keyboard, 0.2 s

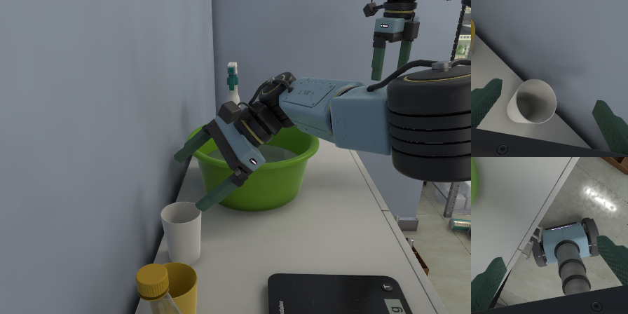R 363 205 909, 0 100 0, 74 0 67, 110. L -80 314 588, -77 63 -11, -39 -33 86, 110. Camera 1345, -1 42 91, 100 2 0

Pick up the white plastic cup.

L> a2 f13 w3 k6 e6 j2
